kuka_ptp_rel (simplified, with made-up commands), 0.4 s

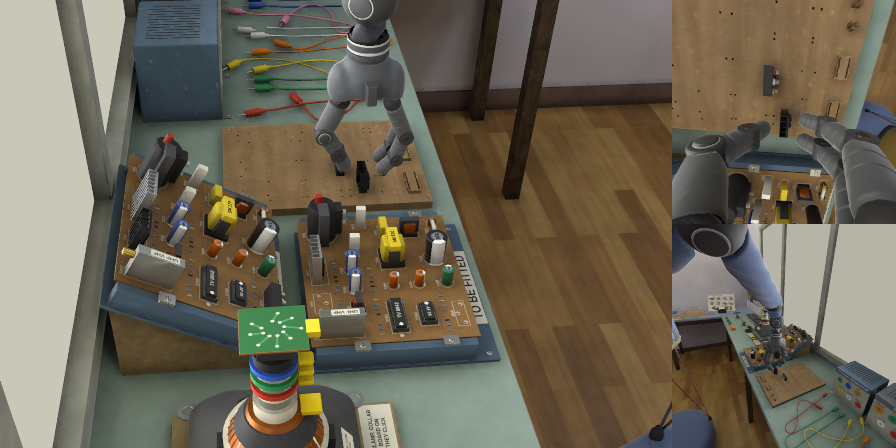R joints 112 27 -125 107 -61 12 -30, 737 -128 835, -1 0 -100, -96 -30 1, 35, tips 0 -29 177, 15 29 178, -15 29 178. Torso joints 610. Base. Camera 624 946 1591, 11 -76 -64, -99 -16 3

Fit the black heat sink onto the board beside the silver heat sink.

PTP_REL {A1 -1.14, A2 -0.15, A3 -0.24, A4 -0.38, A5 0.47, A6 -0.99, A7 -0.17}
GRIP(23.3)
SET_thumb({thumb_x 0.0, thumb_y 4.5, thumb_z -0.2})
SET_index({index_x 0.0, index_y -5.8, index_z -0.2})
SET_middle({middle_x 0.0, middle_y -6.4, middle_z -0.3})
